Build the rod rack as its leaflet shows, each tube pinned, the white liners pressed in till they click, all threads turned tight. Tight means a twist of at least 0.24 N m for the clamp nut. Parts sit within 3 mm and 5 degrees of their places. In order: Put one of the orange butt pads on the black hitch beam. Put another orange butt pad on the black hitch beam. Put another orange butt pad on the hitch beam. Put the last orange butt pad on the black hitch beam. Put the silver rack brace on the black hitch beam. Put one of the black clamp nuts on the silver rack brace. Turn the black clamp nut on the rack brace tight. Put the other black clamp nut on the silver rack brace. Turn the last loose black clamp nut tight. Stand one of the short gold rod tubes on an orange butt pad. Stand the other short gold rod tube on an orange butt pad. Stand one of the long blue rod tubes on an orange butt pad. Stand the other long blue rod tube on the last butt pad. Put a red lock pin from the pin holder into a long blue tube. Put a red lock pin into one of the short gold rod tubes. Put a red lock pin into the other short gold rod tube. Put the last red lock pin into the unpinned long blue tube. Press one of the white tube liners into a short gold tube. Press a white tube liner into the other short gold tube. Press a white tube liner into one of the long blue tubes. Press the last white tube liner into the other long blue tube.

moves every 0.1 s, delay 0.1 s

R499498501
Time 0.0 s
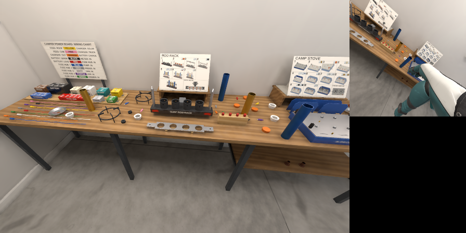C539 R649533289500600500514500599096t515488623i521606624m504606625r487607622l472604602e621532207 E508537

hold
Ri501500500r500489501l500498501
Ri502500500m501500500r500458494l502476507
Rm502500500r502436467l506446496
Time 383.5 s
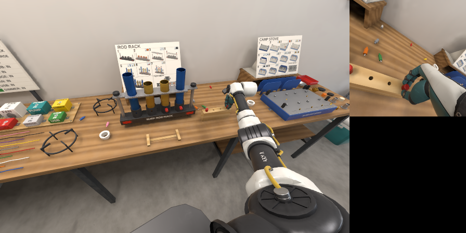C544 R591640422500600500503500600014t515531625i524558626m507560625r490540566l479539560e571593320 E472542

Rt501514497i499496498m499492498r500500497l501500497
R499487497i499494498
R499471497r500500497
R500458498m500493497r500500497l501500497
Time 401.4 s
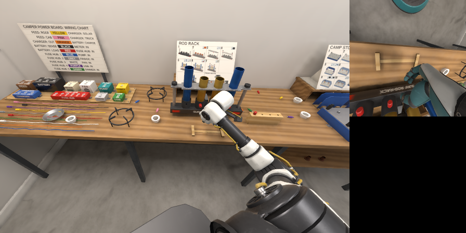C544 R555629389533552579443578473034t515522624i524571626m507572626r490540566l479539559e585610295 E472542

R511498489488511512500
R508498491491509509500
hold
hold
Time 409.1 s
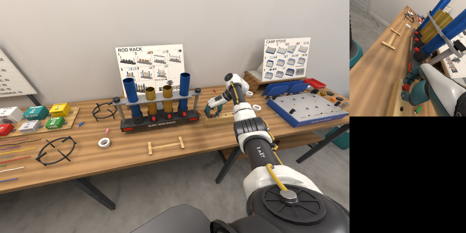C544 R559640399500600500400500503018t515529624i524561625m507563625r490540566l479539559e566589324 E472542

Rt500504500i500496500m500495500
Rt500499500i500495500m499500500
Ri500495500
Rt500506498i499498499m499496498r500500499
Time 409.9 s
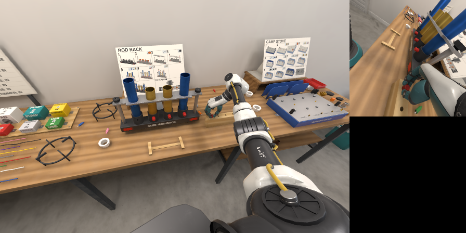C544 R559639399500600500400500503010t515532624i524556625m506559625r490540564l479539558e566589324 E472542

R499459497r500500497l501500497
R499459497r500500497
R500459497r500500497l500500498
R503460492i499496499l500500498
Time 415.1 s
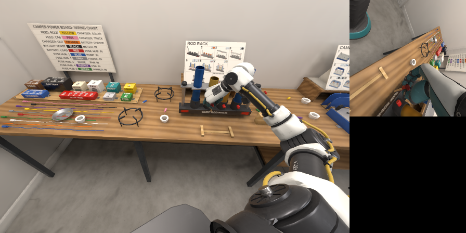C544 R551610388519587546405528486009t514533624i524555625m506559626r490543556l478542551e598583304 E472542

R489503499516491491500t500514496i499497499
R490503500516491491500
R490504500517491491500t500514495
R491505499517492491500m499489495
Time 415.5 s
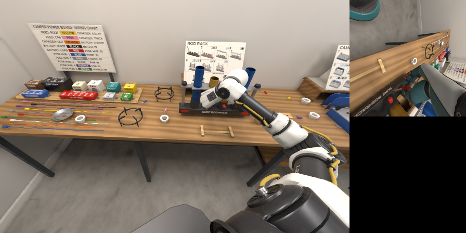C544 R547611389523572565411543483009t514533624i524555625m506559625r490543556l478542551e600585301 E472542

R491506499517491491500
R492506499516491491500
R493506499516491491500
R495507499516492491500
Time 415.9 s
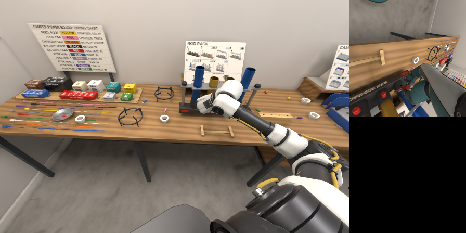C544 R544613389521553582419557484008t514534624i524555625m505559625r490543556l478542551e601588296 E472542

R496508499516492491500
R496508499516492491500
R496508500516491491500
R496508500517491491500
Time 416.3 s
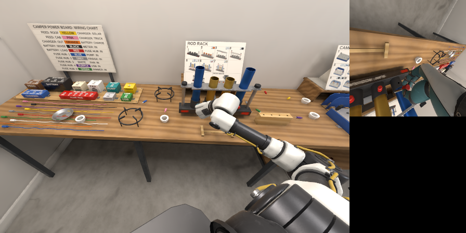C544 R543616390517532593428569489008t514534624i524555625m505559625r490543556l478542551e601595291 E472542

R496509500517491491500
R496508499517492491500
R497508500515492491500
R498505500510495494500
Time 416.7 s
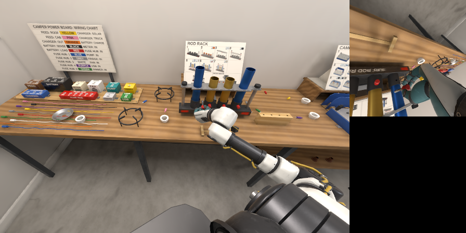C544 R541619390508509599438579498008t514534624i524555625m505559625r490543556l478542551e598604282 E472542

hold
hold
hold
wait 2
R497498501
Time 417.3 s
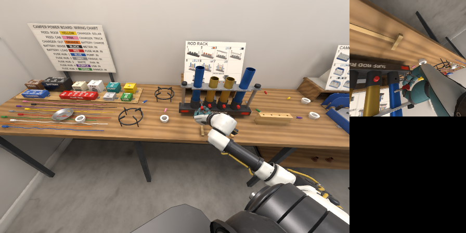C544 R541620390504500600442582502008t514534624i524555625m505559625r490543556l478542551e597608279 E472542

hold
hold
R499499500500500499500m500488494
hold
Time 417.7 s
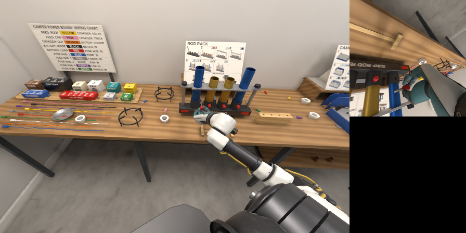C544 R540620391504500600442582502008t514534624i524555625m505559625r490543556l478542551e596609279 E472542

hold
Rm501492496r499498501
hold
hold
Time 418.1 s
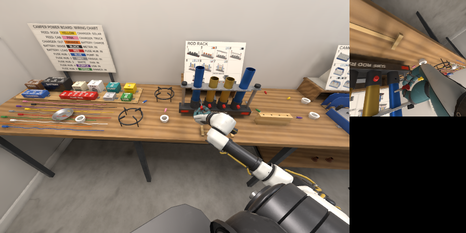C544 R540620391504500600443582502009t514534624i524555625m505559625r490542556l478542551e595609279 E472542

Rr500498501
Rm499490496
Rm499493497
hold
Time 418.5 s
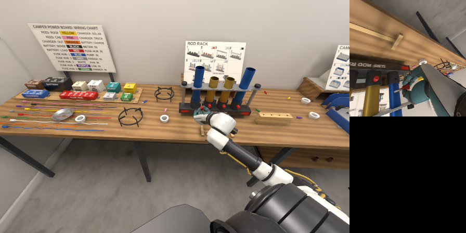C544 R540620391504500600443582502009t514534624i524556625m505560626r490540557l478542551e595609279 E472542

hold
hold
R495512501500499500500
R491525503500498500500
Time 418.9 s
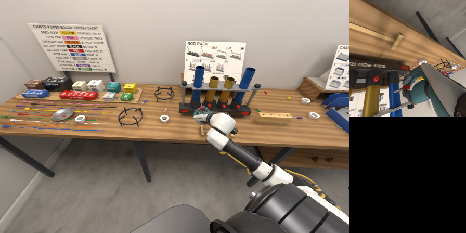C544 R540620391504500600443582502008t514535623i524556625m505560626r490540557l478542551e595609279 E472542

R488534504499497500500
R488530505499497500500
R491522509
R495512513500499500500
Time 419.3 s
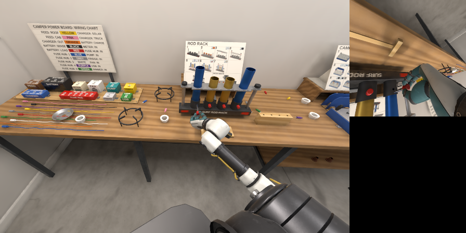C544 R537632393500501600443582499008t514535623i524556625m505560626r490540557l478542551e585620276 E472542

R498503510500499500500
hold
R500498500
hold
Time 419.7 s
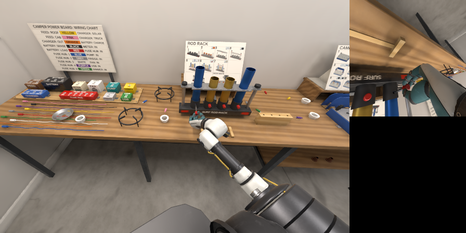C544 R536635396499501600443582498008t514535623i524556625m505560626r490540557l478542551e580622277 E472542

hold
R499498500
R499498503
R499498505
R500499506
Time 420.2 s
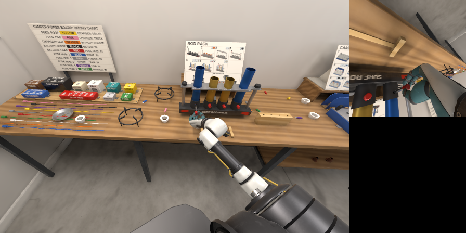C544 R536634397499501600443582498008t514535623i524556625m505560626r490540557l478542551e580622278 E472542

R500498506
R499498506
R499498506
R499499505
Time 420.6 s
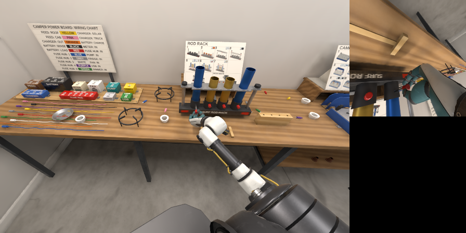C544 R536634399499501600443582498008t514535623i524556625m505560626r490540557l478542551e579622280 E472542

R500498505
R499498505
R500498506
R499498506
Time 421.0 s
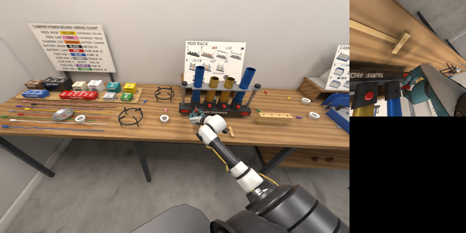C544 R536634402499501600443582498008t514535623i524556625m505560626r490540557l478542551e577623281 E472542

R500498506
R499498505
R500499505
R499498506
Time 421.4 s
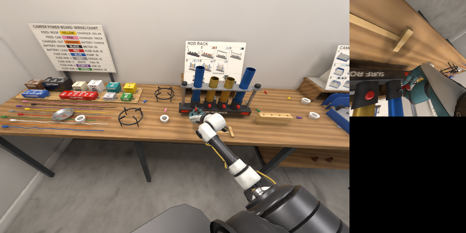C544 R536634404499501600443582498008t514535623i524556625m505560626r490540557l478542551e576623283 E472542

R499498506
R499498506
R500499505
R500498505
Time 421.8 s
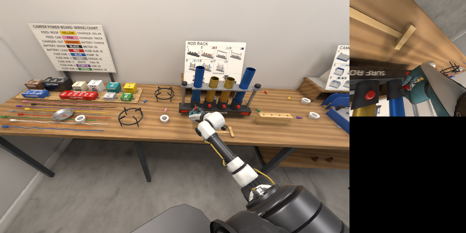C544 R536635407499501600443582498008t514535623i524556625m505560626r490540557l478542551e574623285 E472542

R500498505
R500498506
R499498506
R499498505
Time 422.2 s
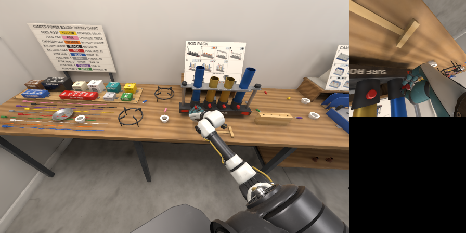C544 R536635409499501600443582498008t514535623i524556625m505560626r490540557l478542551e573622287 E472542

R500498505
R500498505
R500498506
R499498506
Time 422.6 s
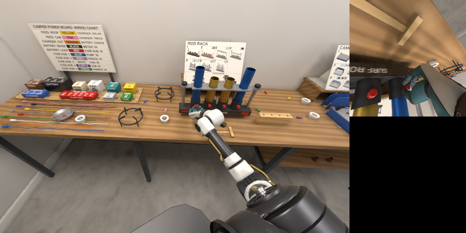C544 R536634412499501600443582498008t514535623i524556625m505560626r490540557l478542551e571622289 E472542

R500498505
R499498505
R500498505
R499498506
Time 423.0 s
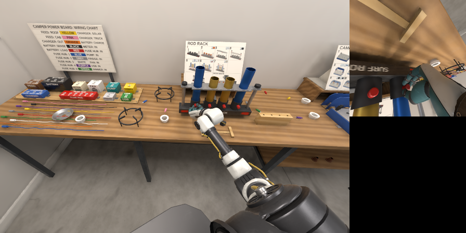C544 R537634414499501600443582498008t514535623i524556625m505560626r490540557l478542551e570622291 E472542

R499498499
hold
hold
hold
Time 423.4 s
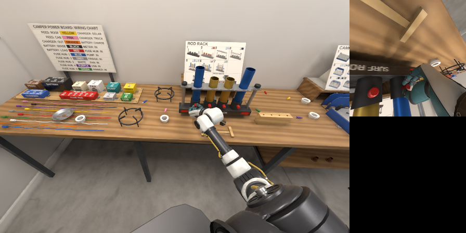C544 R537634415499501600443582498008t514535623i524556625m505560626r490540557l478542551e569622292 E472542

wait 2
Rr500499501
Rt500506499i500498500m500496499r500499500
Rt500499500i500501500m500501500r500501500
Rt500498500i500502500m500502500r500501500
Rt500496500i500505500m500504500
Rt500488500i501516499m500511499r500500502l500499502
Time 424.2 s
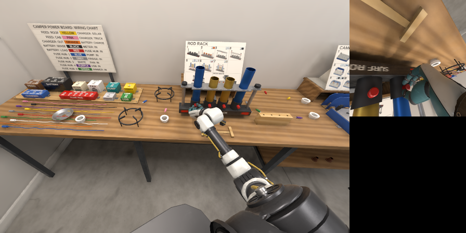C544 R536634415499501600443582498011t514533624i524557625m505562626r490540558l478542551e569622291 E472542

Rt501474500i499526499m500522499
Rt501473501i499529500m501525500r500501505l501498505
Rr500500504l500499503
Rm501509500r500499503
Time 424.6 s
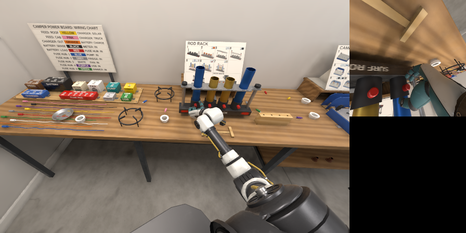C544 R536634415499501600443582498061t515508625i524583625m505585626r490540561l478540555e569622291 E472542

Rt500498500i501507500r500500502l501498503
R500500499i501507500r500500502
Ri500502500r500501503l501499503
hold
